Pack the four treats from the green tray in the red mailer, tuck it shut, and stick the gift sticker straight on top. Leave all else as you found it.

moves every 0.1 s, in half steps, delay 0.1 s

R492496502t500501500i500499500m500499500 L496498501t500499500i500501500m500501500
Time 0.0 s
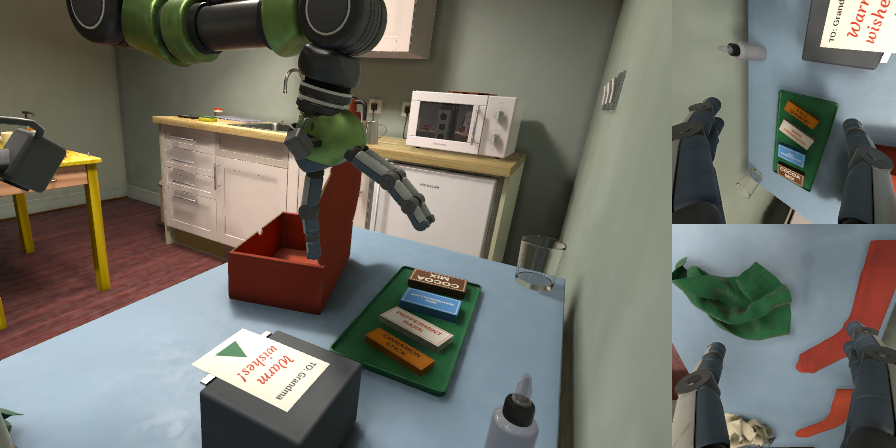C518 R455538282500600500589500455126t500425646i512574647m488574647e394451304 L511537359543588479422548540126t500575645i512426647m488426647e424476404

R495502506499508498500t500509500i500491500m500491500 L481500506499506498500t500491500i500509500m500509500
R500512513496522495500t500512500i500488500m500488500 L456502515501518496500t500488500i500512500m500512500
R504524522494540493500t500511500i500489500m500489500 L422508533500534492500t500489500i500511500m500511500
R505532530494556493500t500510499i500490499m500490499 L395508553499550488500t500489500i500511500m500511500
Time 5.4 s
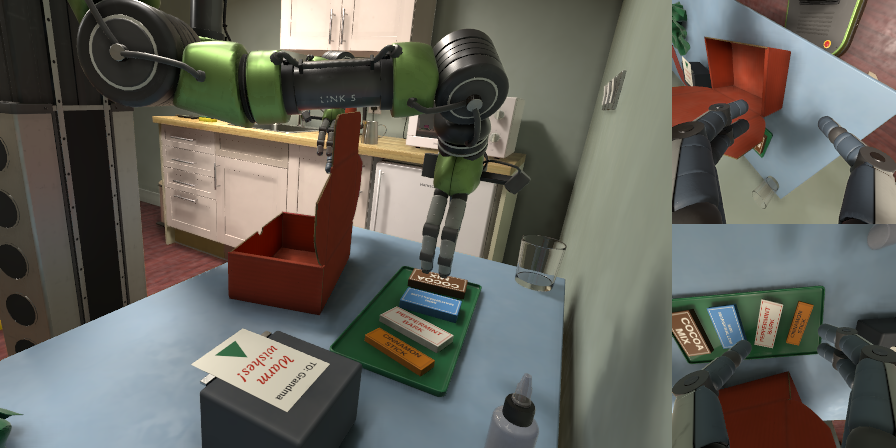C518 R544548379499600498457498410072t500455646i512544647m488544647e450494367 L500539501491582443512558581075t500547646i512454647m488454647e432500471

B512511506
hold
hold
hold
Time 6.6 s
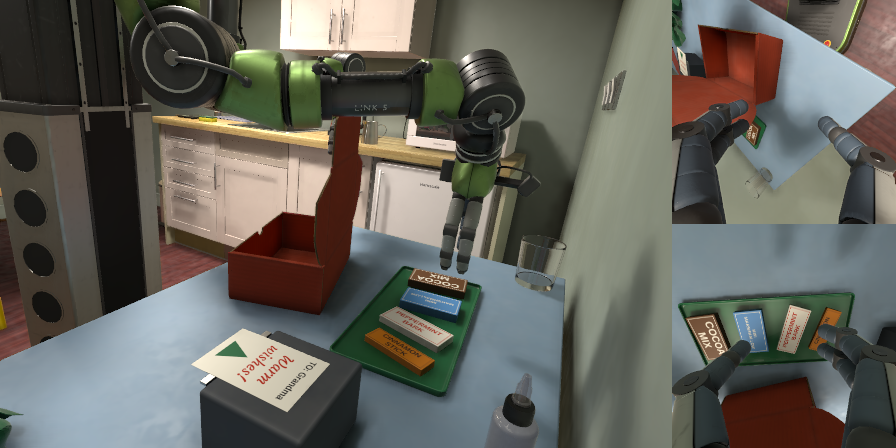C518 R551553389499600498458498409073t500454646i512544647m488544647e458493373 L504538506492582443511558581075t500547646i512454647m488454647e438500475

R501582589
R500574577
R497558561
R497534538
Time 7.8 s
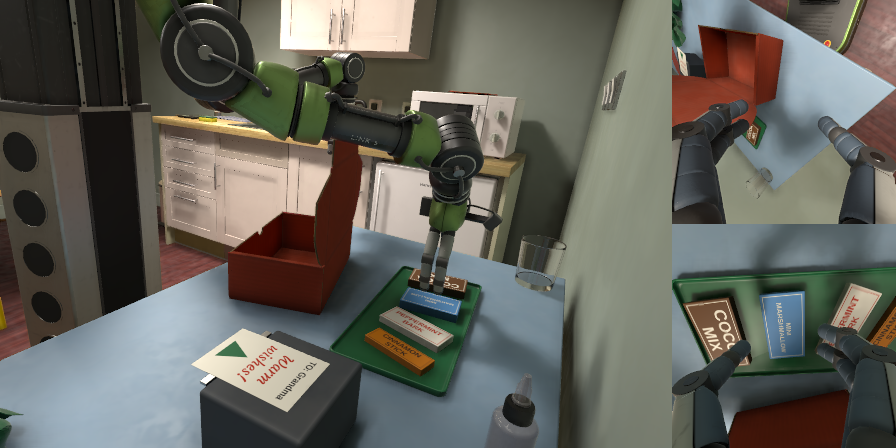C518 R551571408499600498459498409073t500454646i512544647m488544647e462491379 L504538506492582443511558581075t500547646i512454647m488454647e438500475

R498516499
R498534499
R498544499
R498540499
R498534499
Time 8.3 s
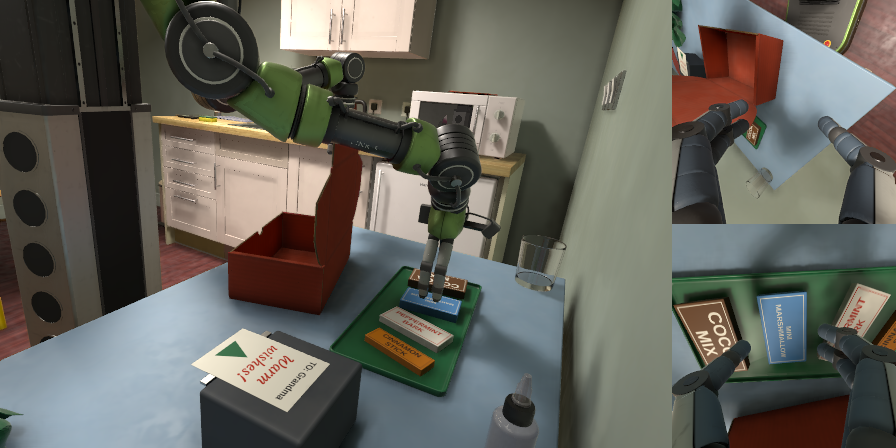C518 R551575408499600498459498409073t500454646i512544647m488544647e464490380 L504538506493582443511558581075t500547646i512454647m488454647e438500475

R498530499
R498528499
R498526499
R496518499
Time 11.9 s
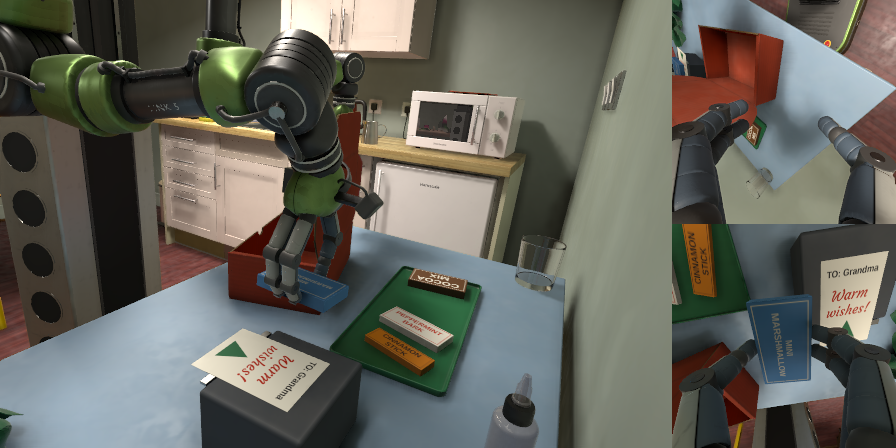C518 R492553361492600495449491415053t500464645i512535647m488535647e406499378 L504538506492582443511558581075t500547646i512454647m488454647e438500475

R430462616495504506500
R459476637496504501500
R481492649498502494500
R495506654502502491500
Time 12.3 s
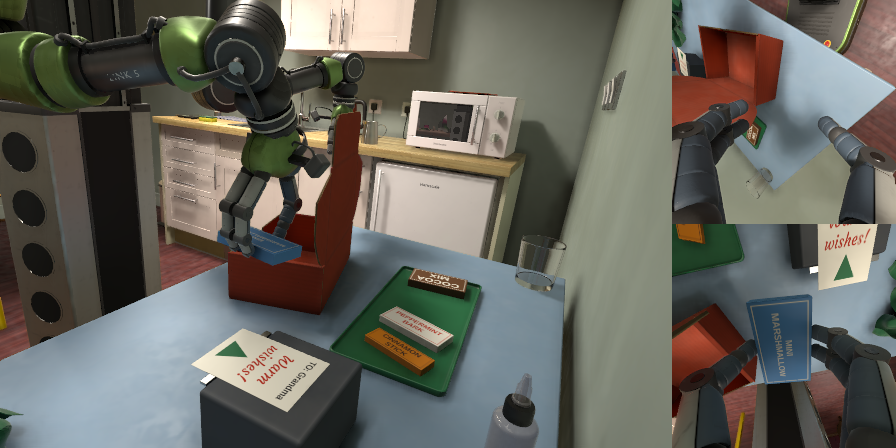C518 R479546377488599492447487416053t500464645i512535647m488535647e390496376 L504538506493582443511558581075t500547646i512454647m488454647e438500475

R501516656505500488500
R507526654508500485500
R514532654510500485500
R519540651510500485500
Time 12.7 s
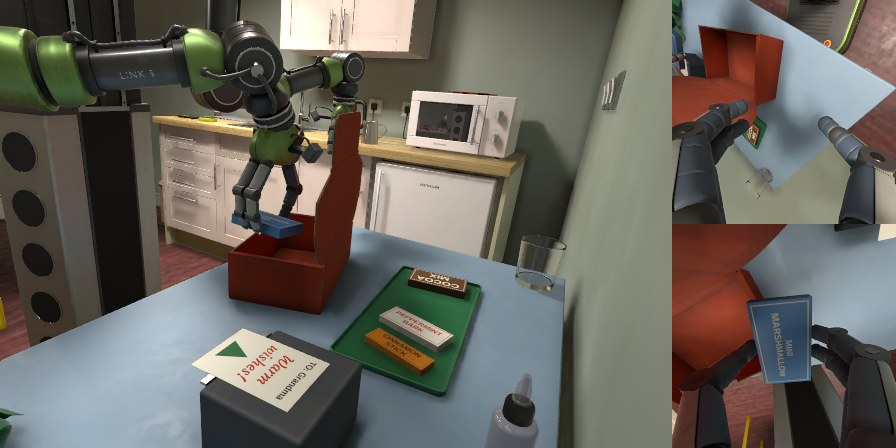C518 R478548402494600492446490417053t500464645i512535647m488535647e391495361 L504538506493582443511558581075t500547646i512454647m488454647e438500475

R530550645509502487500
R537560635507504488500
R538576603504504491500
R530590568
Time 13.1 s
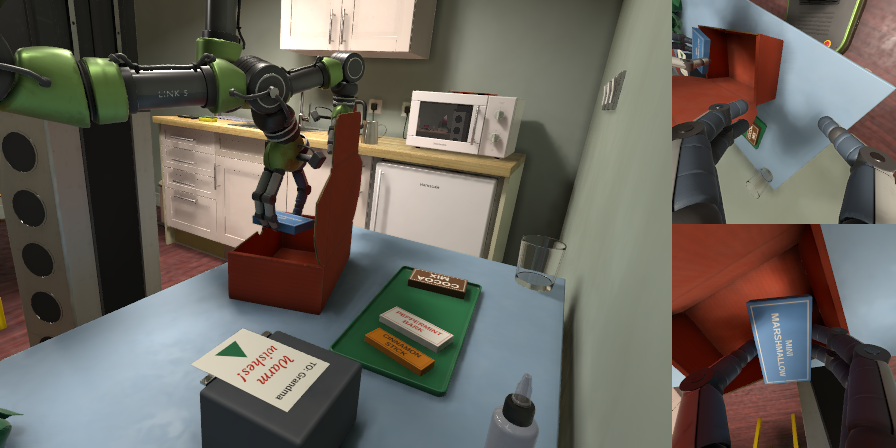C518 R482555426501600496444498417053t500464645i512535647m488535647e404498359 L504538506493582443511558581075t500547646i512454647m488454647e438500475

R523602535503502495500
R514602513
R509588502
R506568498
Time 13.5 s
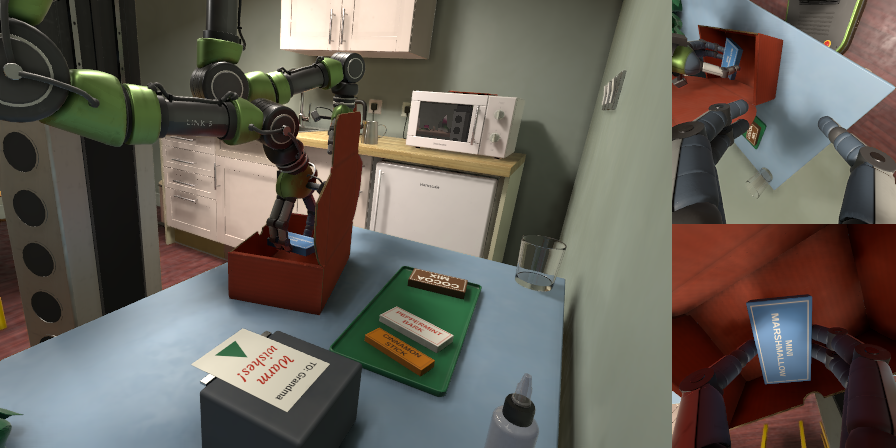C518 R486571435504600497443500418053t500464645i512535647m488535647e412500364 L504538507492582443511558581075t500547646i512454647m488454647e438500475

R501554498
R499544498
R499528498500500500500
hold
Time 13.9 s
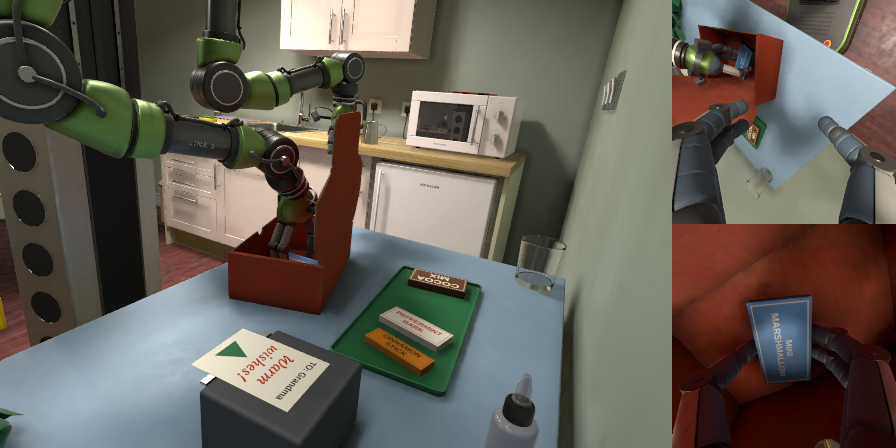C518 R487582435504600498443501418053t500464645i512535647m488535647e414500366 L504538506493582443511558581075t500547646i512454647m488454647e438500475

hold
R498500499
hold
hold
Rt500504500i500496500m500496500 L510502493496486501500t500497500i500502500m500502500
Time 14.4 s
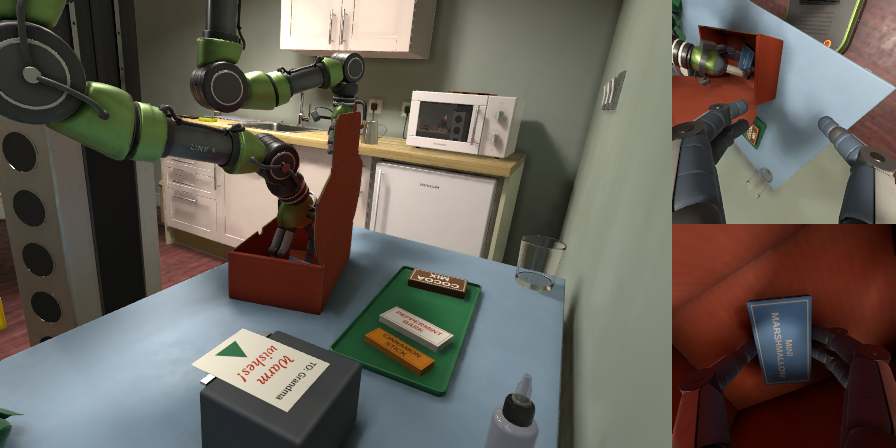C518 R487583435504600498443501418053t500464645i512535647m488535647e414500366 L504538506493582443511558581075t500547646i512454647m488454647e438500475

Rt500501500i500499500m500500501 L525504485494470502500t500490500i500508500m500508500
R498498501t500499500i500502500m500502500 L543508475490450503500t500496500i500503500m500503500
R498492501t500497500i500503500m500503500 L555512467487438504500t500488498i500510499m500510499
R498470499t500496500i500504500m500504500 L563514465485430504500t500504500i500498500m500498500
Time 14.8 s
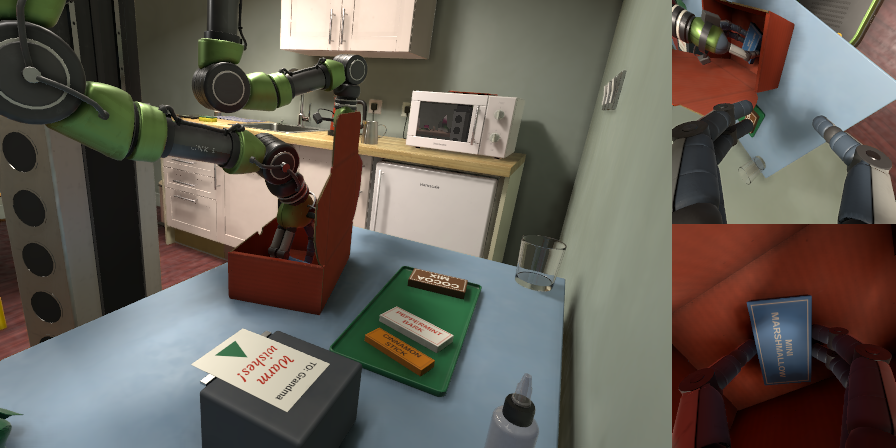C518 R487583435504600498443500418056t500463645i512536647m488536647e414500366 L509539504502580439495561579065t500541646i512459647m488459647e438500476

R496442499t500494500i500506500m500506500 L567512464483426507500
R492408500i500505500 L569512463481424507500
R488382501t500499500i500501500m500501500 L569512463481422507500
R488366501498498499500 L569512463482422509500
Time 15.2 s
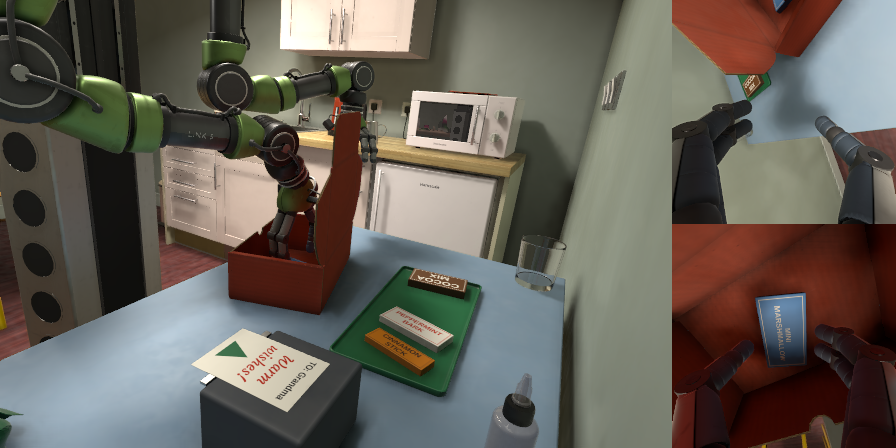C518 R487573435504600498443501418067t500458645i512541647m488542647e413500365 L521542498526574438462567564069t500544646i512457647m488457647e440501477

R491356498497496497500 L567512464481424512500
R495350497494494495500 L565512465481424514500
R498346494494492493500 L563514465480424516500
R507342494494492493500 L560516464480424518500
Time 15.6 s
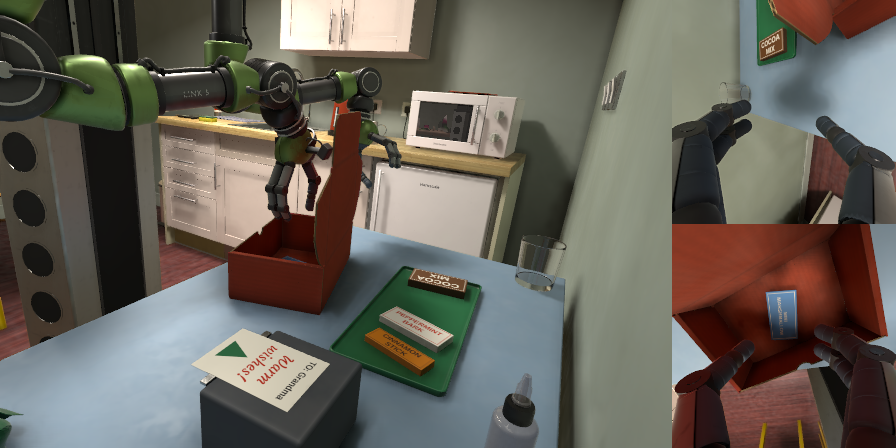C518 R486549435507600496445501416065t500459645i512541647m488541647e410500362 L533544492546570446436569534070t500544646i512457647m488457647e441501478

R514342492496492495500 L560516462481426520500
R526344488497492497500 L555518459481428522500
R535348486498490499500 L550520456480428525500
R548354478498488499500 L543522454481428526500
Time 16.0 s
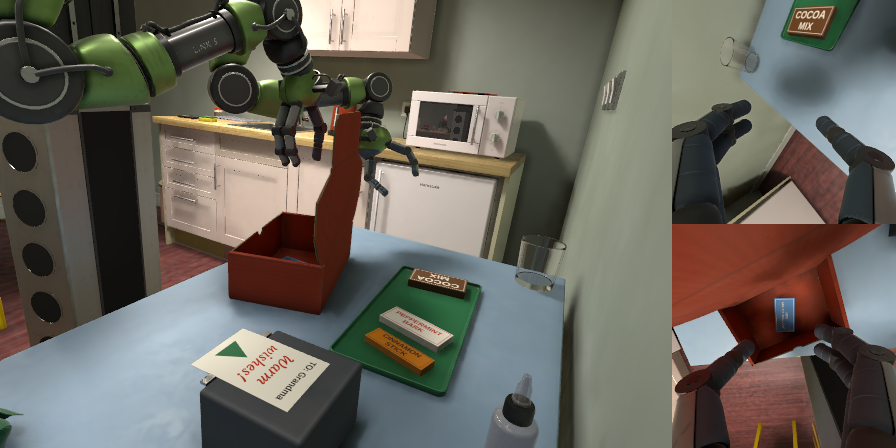C518 R489524433510599495449501414065t500459645i512540647m488540647e414500366 L544547486558571461422562497070t500544646i512457647m488457647e444501480

R562362470498488499500 L538522451479428529500
R583384457496486499500 L533522449482428530500
R603414445492486502500 L526524447480430533500
R619462436491488505500 L521524444482430532500
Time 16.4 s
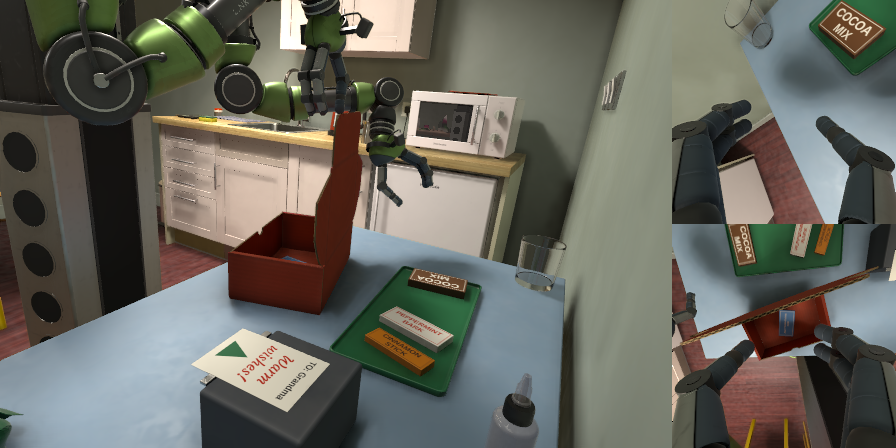C518 R500502428511599494456500410065t500459645i512540647m488540647e428500377 L551551479559577477422547458070t500544646i512457647m488457647e447501481

R625506435492490509500 L517524443481432535500
R621550436496494509500 L510524441481432535500
R611580439499498511500 L506522440481432535500
R600602442501502510500 L501520439481432537500
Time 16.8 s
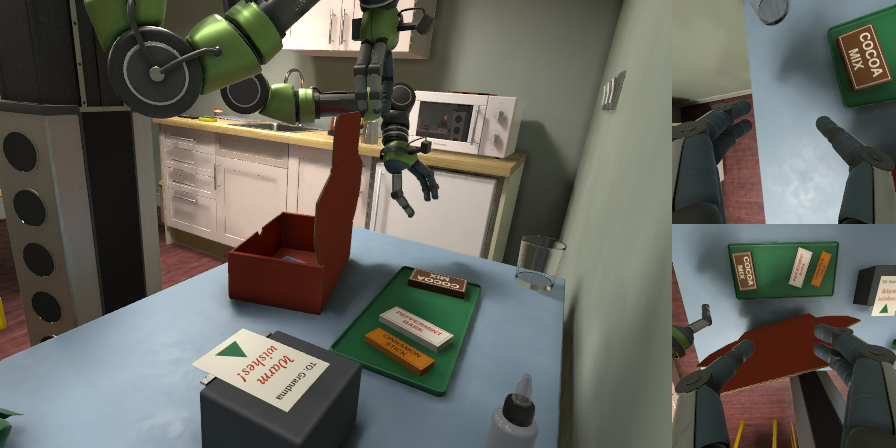C518 R521503419506599491461494408065t500459645i512540647m488540647e444498382 L554555470549586490438526426070t500544646i512457647m488457647e451501481

R589614447503502510500 L499520440481432537500
R579626450504504507500 L500520442481434537500
R574632454506504505500 L500518444483436536500
R568636455507504502500 L500516450484444532500
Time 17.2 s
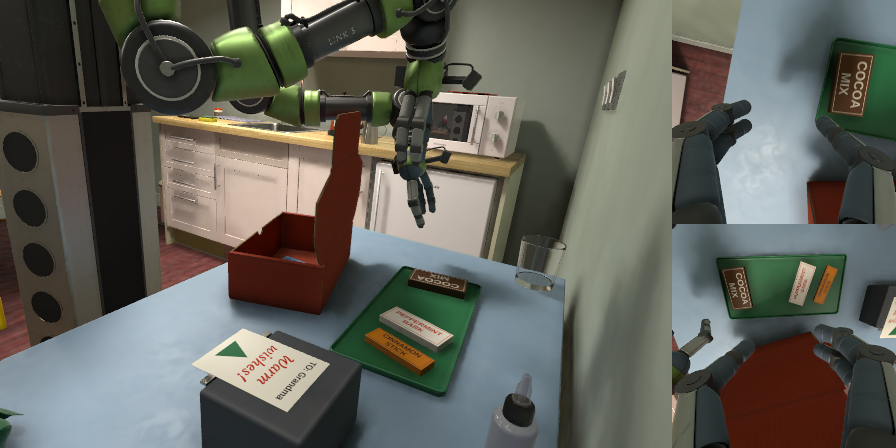C518 R536522410500600492460493409065t500459645i512540647m488540647e450496380 L554559460533594497468508406070t500544646i512457647m488457647e455500480

R564638456506504500500 L501512460486454525500
R561640459506504500500 L499506475492470515500
R557642460506504498500
R556640463506504498500
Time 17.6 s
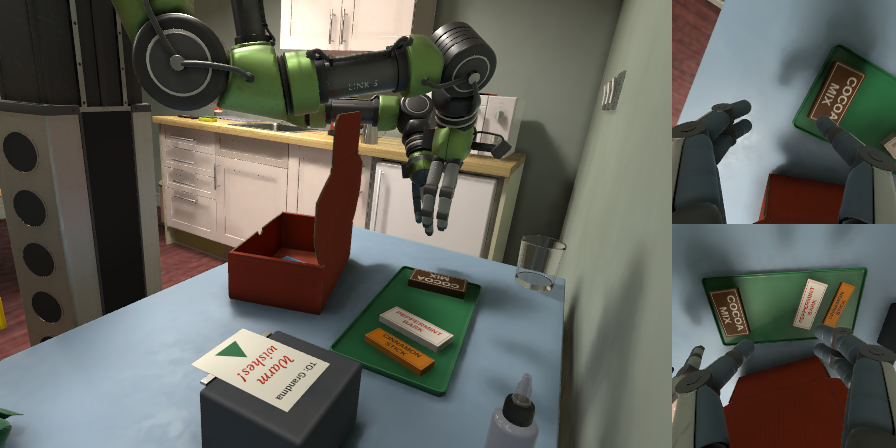C518 R548545403498600496458495409065t500459645i512540647m488540647e455494378 L555561454521598497492499400070t500544646i512457647m488457647e458500479

R552634464503504497500
R545614468503504497500
R534590473501504496500
R520556484
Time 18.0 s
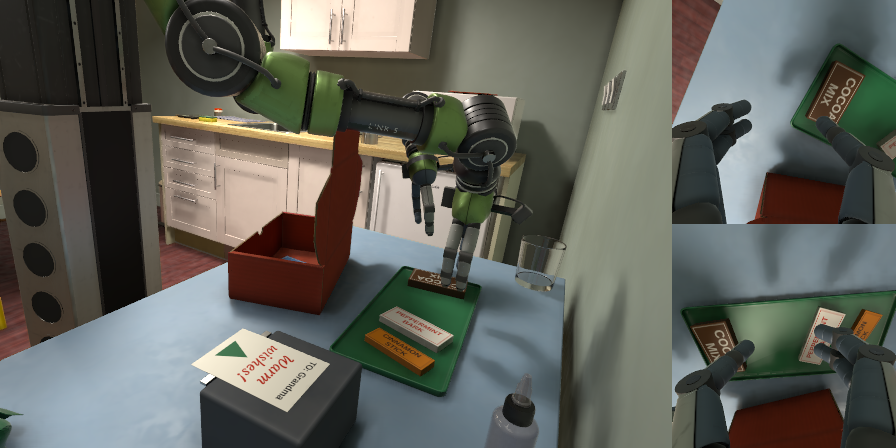C518 R557566398498600499456498410065t500459645i512540647m488540647e465490376 L555561454520598497493498400070t500544646i512457647m488457647e458500479

R508528491
L498498499
hold
hold
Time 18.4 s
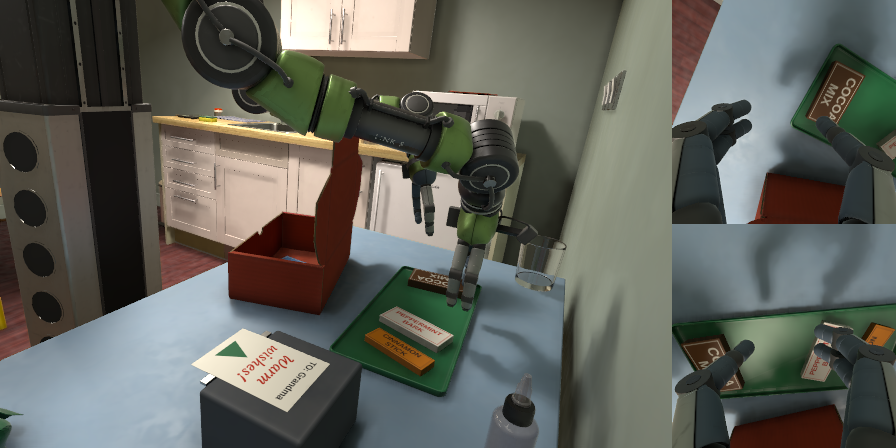C518 R559571396499600498455498410065t500459645i512540647m488540647e470487376 L555561454520598497493498400070t500544646i512457647m488457647e458500479

hold
B498503496
B494512483
B490525465
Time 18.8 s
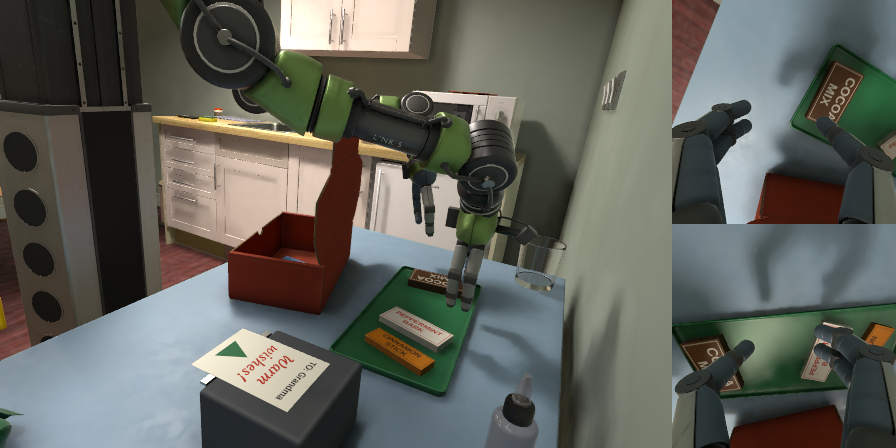C518 R559571396499600498455498411065t500459645i512540647m488540647e469487376 L555562453520598497492498400070t500544646i512457647m488457647e458500480

R493496506500500500500 B486538450
R495496510 B483546440
B481549435
B482547437
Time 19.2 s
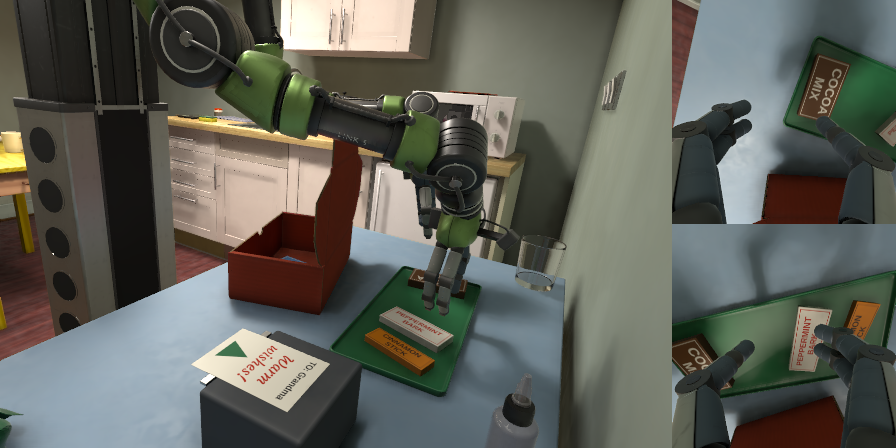C518 R549571391499600499442499419065t500459645i512540647m488540647e459487384 L554561449520598494477498403070t500544646i512457647m488457647e462500488

B485542445
B488532457
B493518474
hold
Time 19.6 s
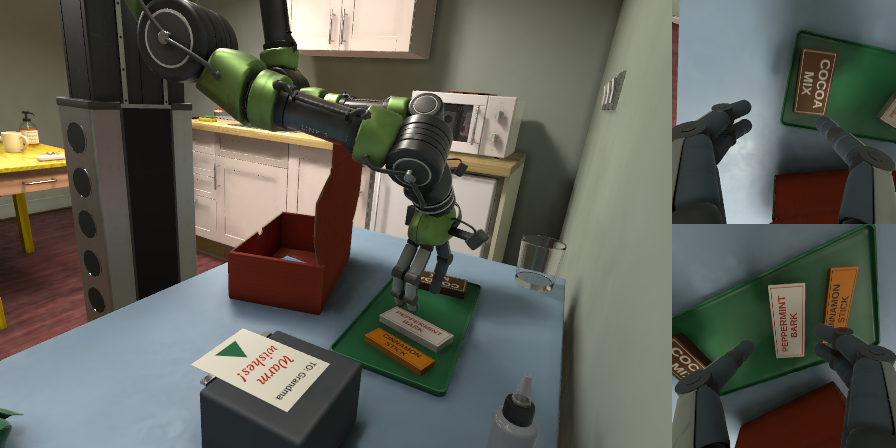C518 R540571390499600499430498429065t500459645i512540647m488540647e450487396 L554562446518598490462498407070t500544646i512457647m488457647e470500498

hold
hold
hold
hold
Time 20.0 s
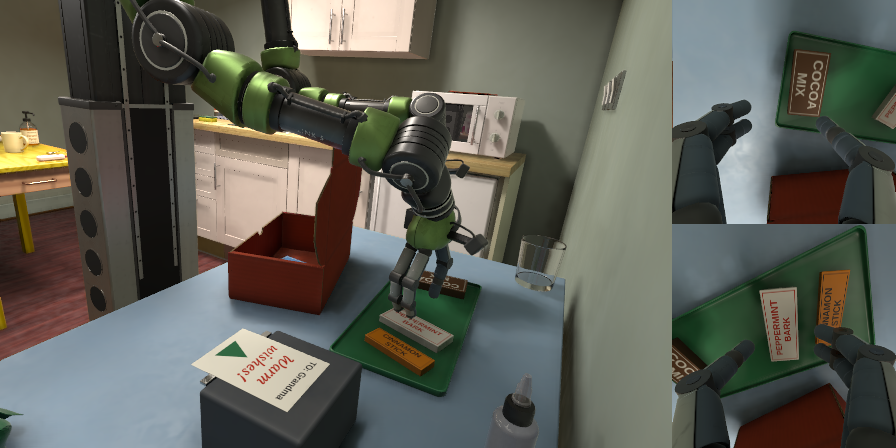C518 R539572387499600499430499429065t500459645i512540647m488540647e448487397 L553561444518598491462499408070t500544646i512457647m488457647e470500499

hold
hold
hold
hold
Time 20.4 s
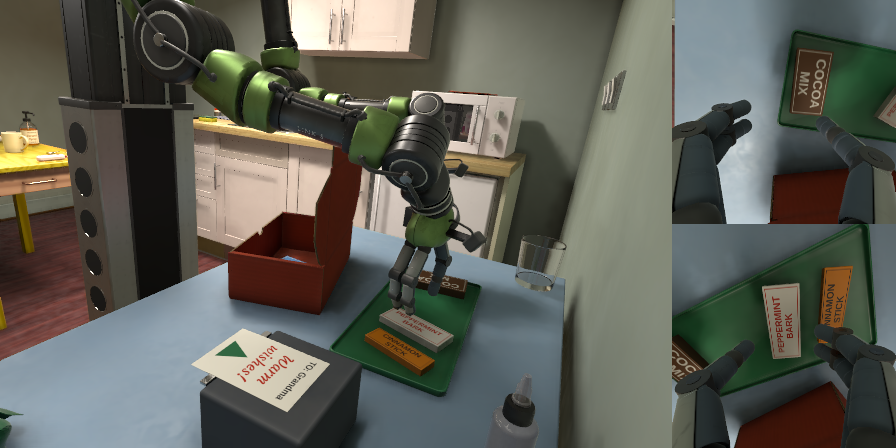C518 R540571389499600499430498429065t500459645i512540647m488540647e448487397 L554561445518598490462498408070t500544646i512457647m488457647e470500499

hold
hold
hold
hold
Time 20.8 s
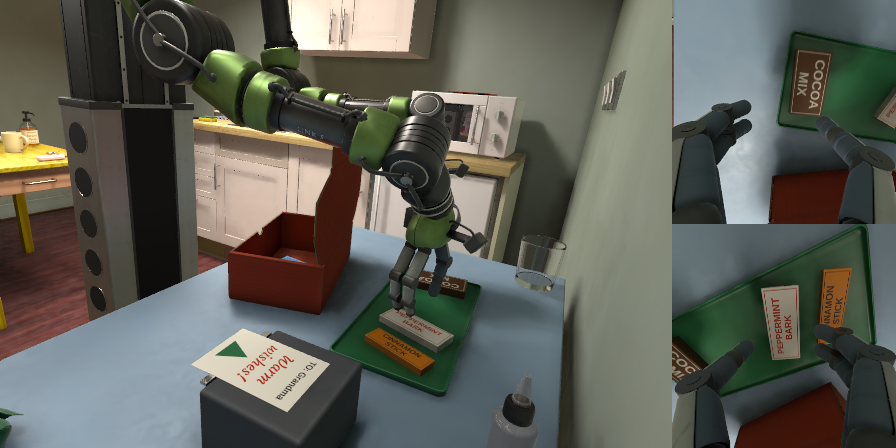C518 R540571388499600499430498429065t500459645i512540647m488540647e448487397 L554561445518598491462498408070t500544646i512457647m488457647e470500499

L504510486501500504500
L513522467503500510500
L523536443506502515500
L528544431507502519500
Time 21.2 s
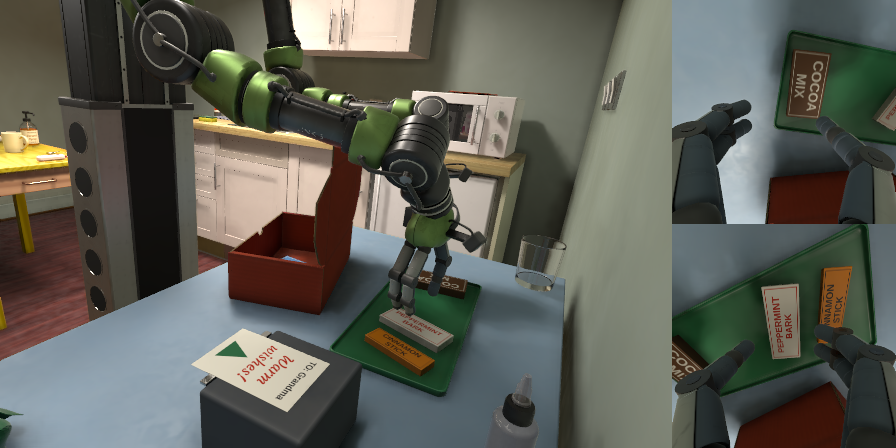C518 R539571389499600499430498429065t500459645i512540647m488540647e448487397 L555564442515598491462498408070t500544646i512457647m488457647e472499498

L522540431510502514500
L514532440511500509500
L503518462509500504500
L498506480
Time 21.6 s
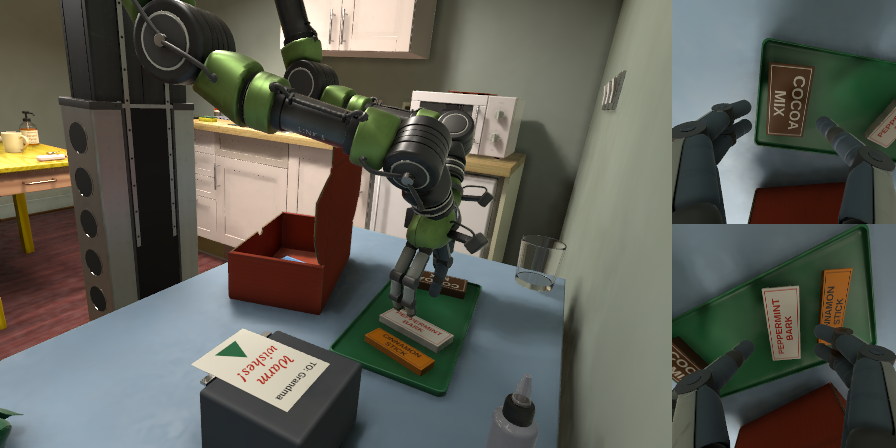C518 R540572388499600499430498429065t500459645i512540647m488540647e448487397 L559571431507600497461500408070t500544646i512457647m488457647e486495490

hold
hold
hold
hold
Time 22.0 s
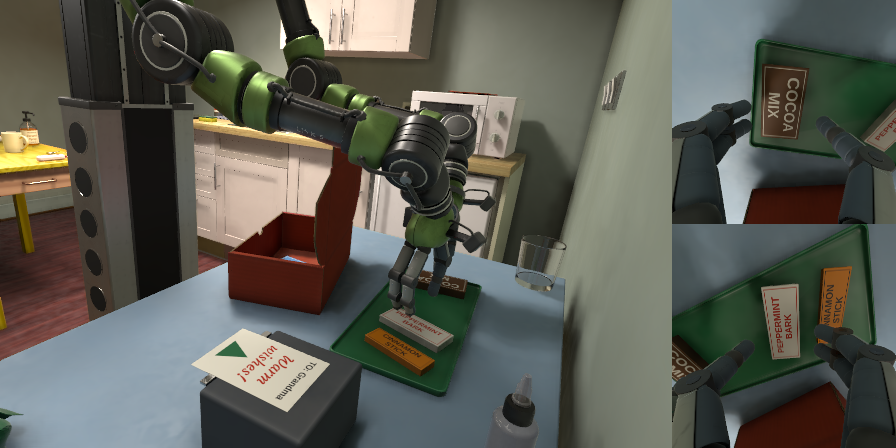C518 R539571389499600499430498429065t500459645i512540647m488540647e448487397 L559571430507600499461502408070t500544646i512457647m488457647e488494487

hold
R498516501 L498518501
R496534501500502500500 L498536501
R496542501 L498546501
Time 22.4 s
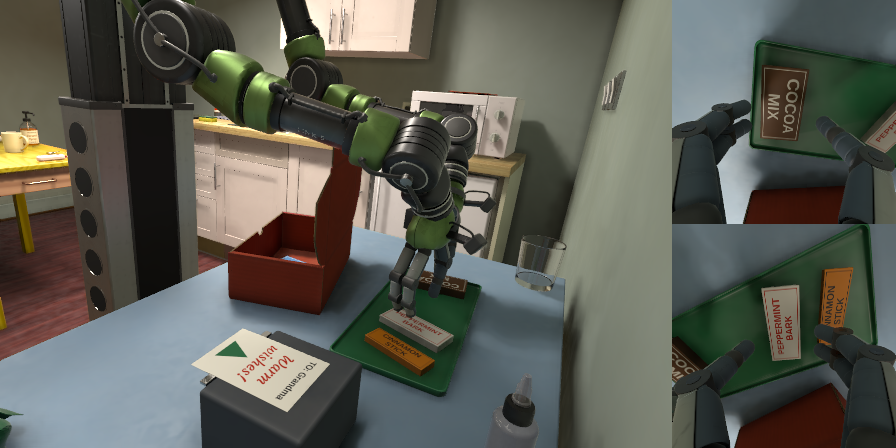C518 R540573388499600499430498429065t500459645i512540647m488540647e448487397 L559572430507600499461501408070t500544646i512457647m488457647e488494487

R498538501 L498542501
R500532500 L499536502
R498530501 L498530501
R498528501 L494520493
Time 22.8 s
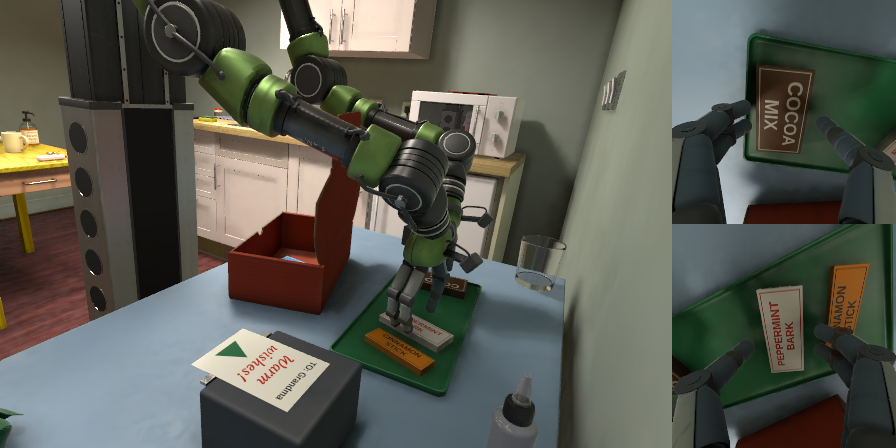C518 R540579388499600499429498430065t500459645i512540647m488540647e452485396 L559580430507600499461501408070t500544646i512457647m488457647e490493486

R496526501t500504500i500496500m500496500 L490512486
R496516501t500512500i500488500m500488500 L490508486
Rt500512500i500488500 L493508492
Rt500512500i500488500m500488500 L497508497
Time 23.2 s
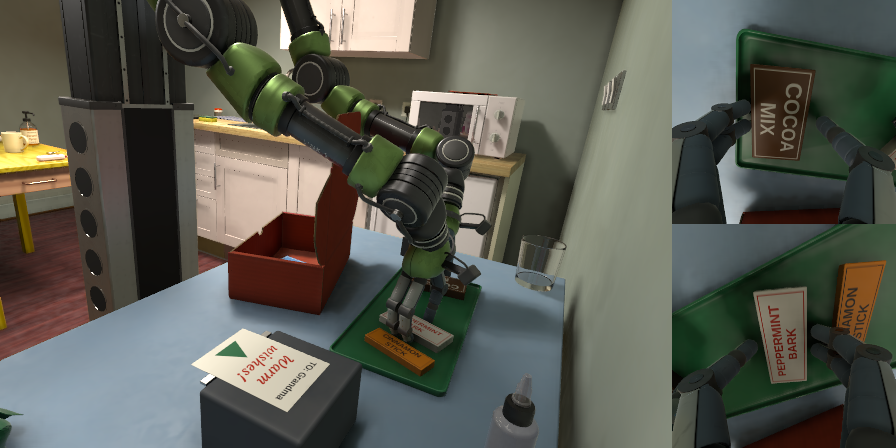C518 R540583389499600499429498430053t500464646i512534647m488535647e457481395 L558582428507600499461502408070t500544646i512457647m488457647e491492485

Rt500503499i500498499m500498499 L498508499
Rt500506499i500496499m500496499
Rt500509498i500494498m500494498 L498502501
R496500499
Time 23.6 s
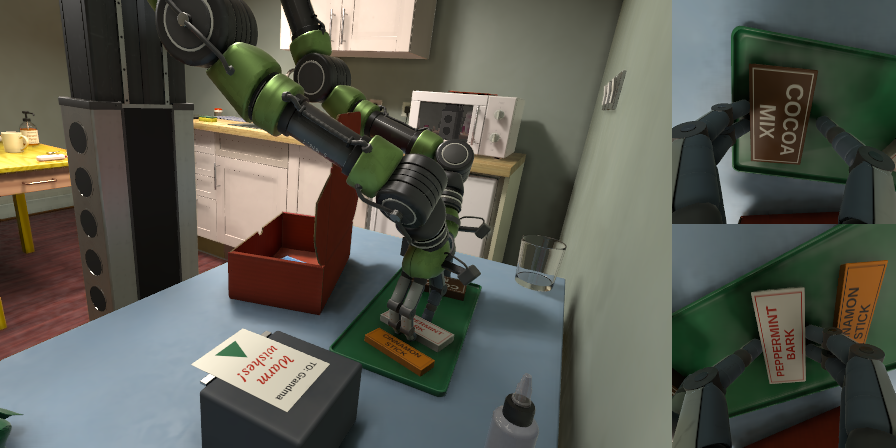C518 R540584389499600499429499430043t500469645i512529647m488529647e457481395 L558584428507600499461501408070t500544646i512457647m488457647e492492484

Rt500509498i500493498m500493498 Lt500492500i500508500m500508500
Rt500509498i500493499 Lt500488500i500512500m500512500
Lm500512500
Rm500494499 Lt500498500i500502500m500502500
Lt500495499i500502499m500502499
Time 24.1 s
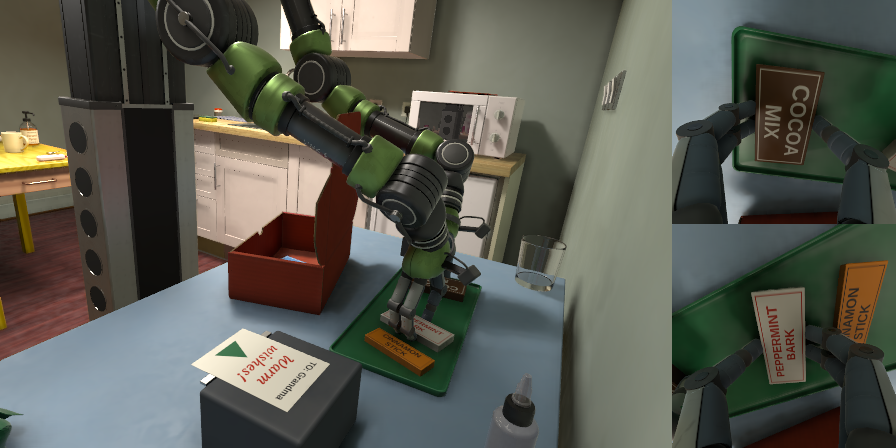C518 R540584389499600499429499430042t500470645i512529647m488529646e457481395 L558584428507600498461501408058t500538646i512463647m488463647e492492484

Lt500492498i500504499m500504499
Li500505499
Lt500491498i500508499m500508499
hold
Lt500492499
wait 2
L498476501
L496448501498500501500
L490410501497498503500
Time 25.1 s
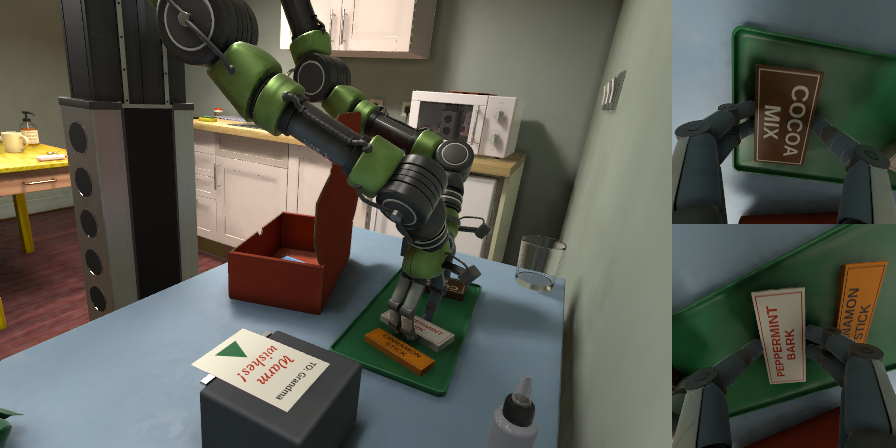C518 R540584389499600499429499430042t500470645i512529647m488529646e457481395 L558583428507600499461502408056t500537645i512464646m488463646e492492484

L480382504493496504500
L470362505490494507500
L464352506490494507500
L461348503492494509500
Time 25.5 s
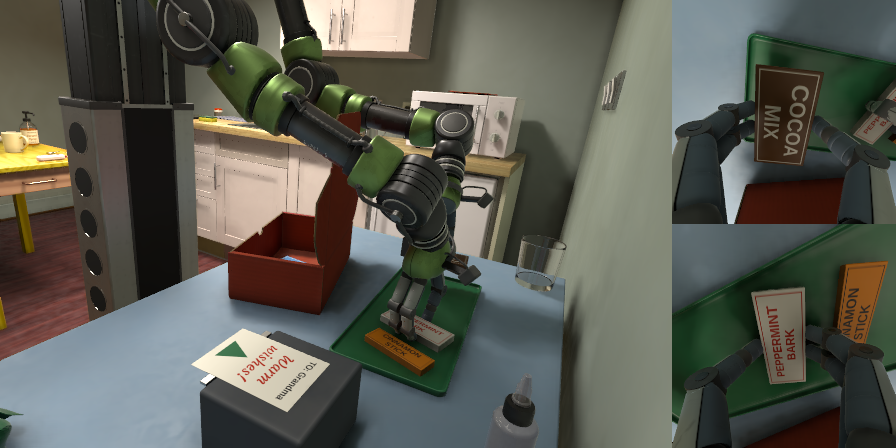C518 R540584389499600499429499430042t500470645i512529647m488529646e457481395 L556566428505600495463498407056t500537645i512464646m488463646e485495489

L463346500494494508500
L461346495498492507500
L455346490501492504500
L448348486505490503500
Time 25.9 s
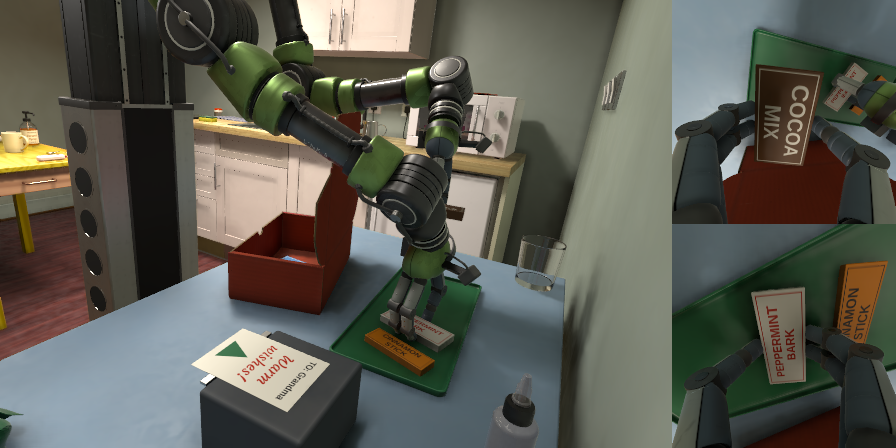C518 R540584389499600499429499430042t500470645i512529647m488529646e457481395 L550541428502600491467492406056t500537645i512464646m488463646e480497492

L439352482507490502500
L426360482507490502500
L413370479506492500500
L396382485506492498500
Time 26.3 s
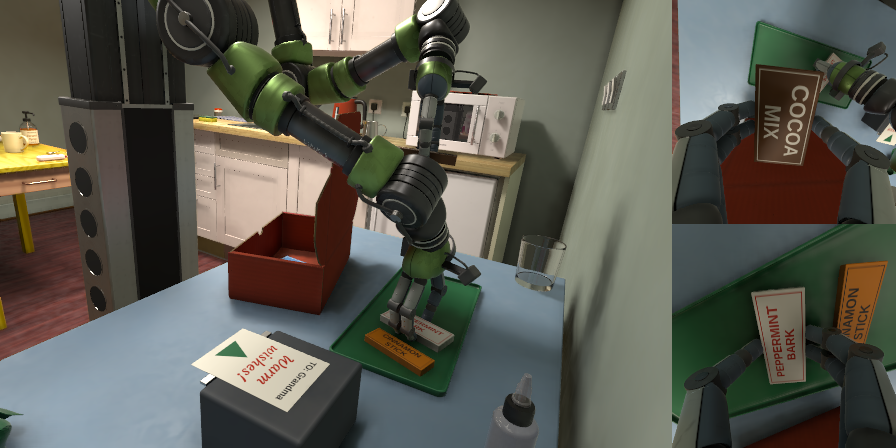C518 R540584389499600499429499430042t500470645i512529647m488529646e457481395 L541517425501600494472495404056t500537645i512464646m488463646e479497490

L380396489506494498500
L366414497504494499500
L357432502502496499500
L351458510
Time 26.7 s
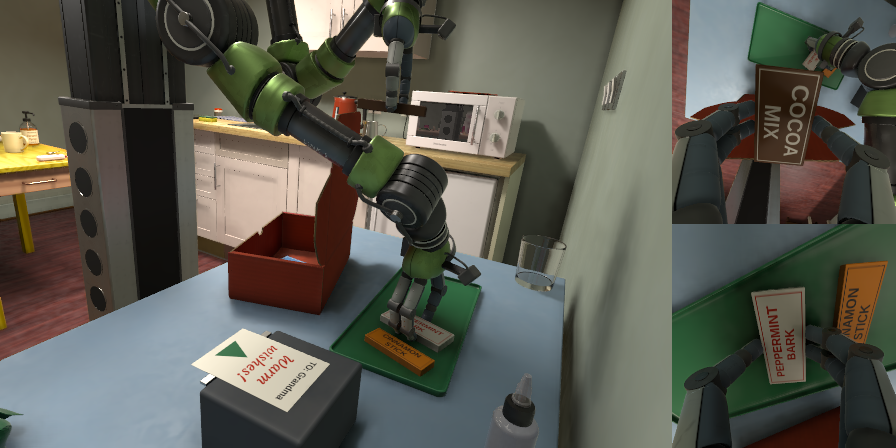C518 R540584389499600499429499430042t500470645i512529647m488529646e457481395 L523499423503600497476498403056t500537645i512464646m488463646e475498488

L349484517500498500500
L354524522500498500500
L370560525502498499500
L400598527503498497500
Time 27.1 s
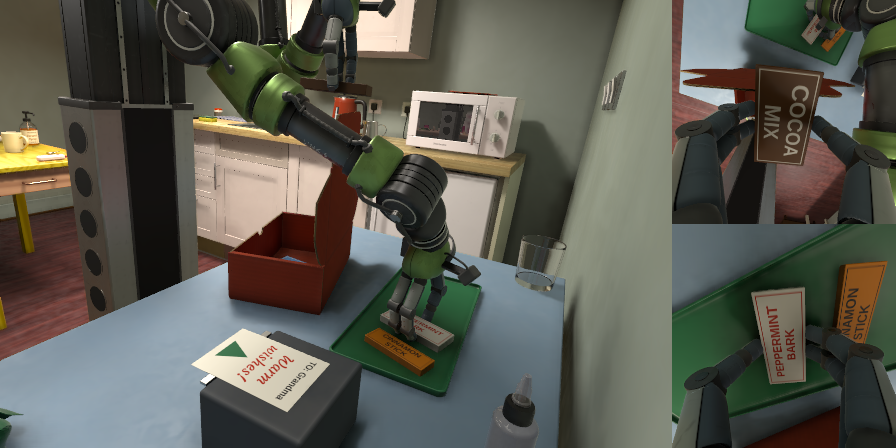C518 R540584388499600499429499430042t500470645i512529647m488529646e457481395 L498495424504600497478498403056t500537645i512464646m488463646e465500494

L427626528503498495500
L455644525502500493500
L474652526502502493500
L487654527502502491500
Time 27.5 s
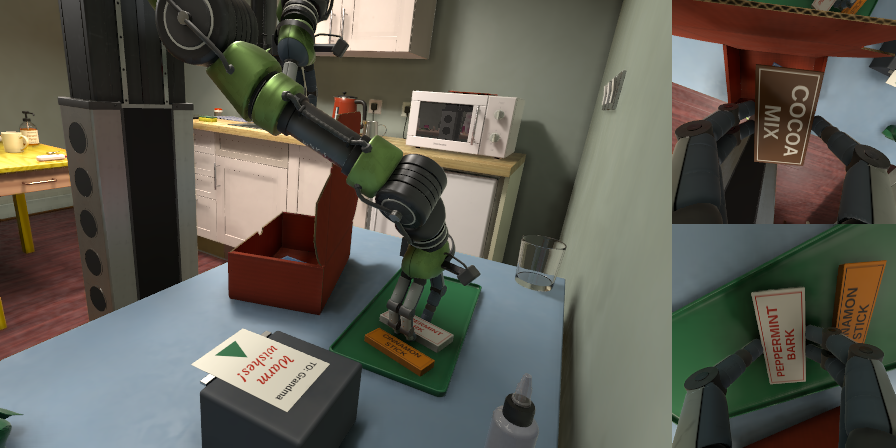C518 R540584388499600499429499430042t500470645i512529647m488529646e457481395 L484514428506600499479501402056t500537645i512464646m488463646e453500514

L495654526502502491500
L503654524
L508654521496500495500
L511646516495498497500
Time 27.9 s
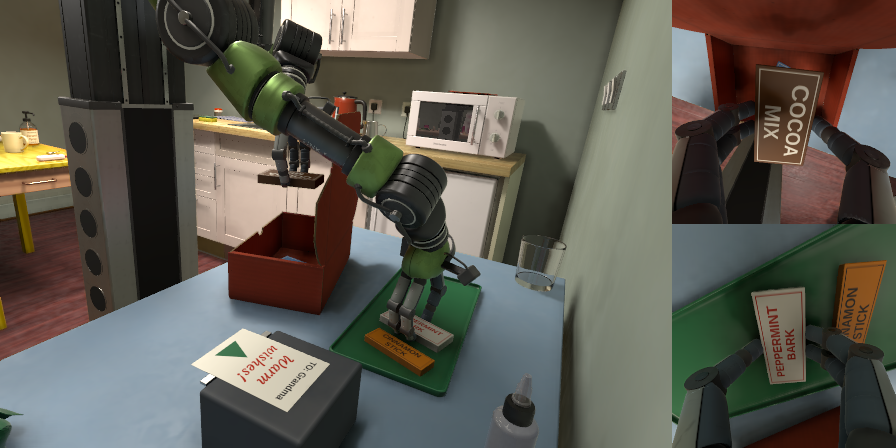C518 R540584388499600499429499430042t500470645i512529647m488529647e457481395 L483539432510599501477503403056t500537645i512464646m488463646e448497527

L512634511495498497500
L512620505
L511610501
L508590500
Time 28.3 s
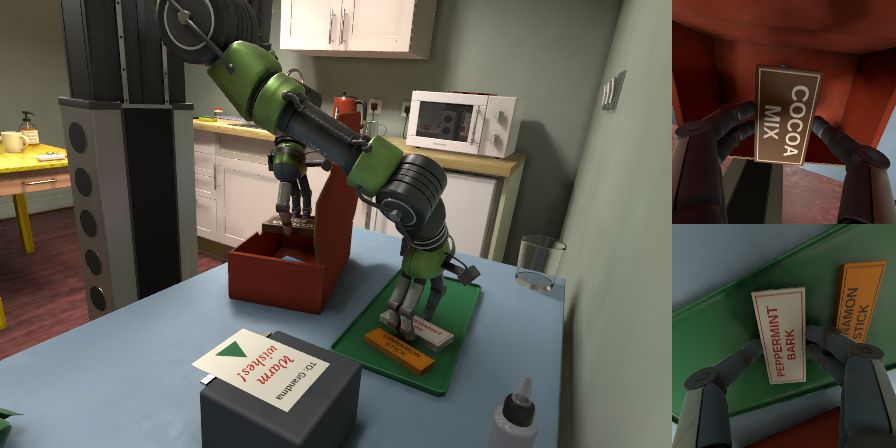C518 R540584388499600499429499430042t500470645i512529647m488529647e457481395 L485563434512599499478502402056t500537645i512464646m488463646e446496529

L506570498
L502552499
L500542500
L498526501
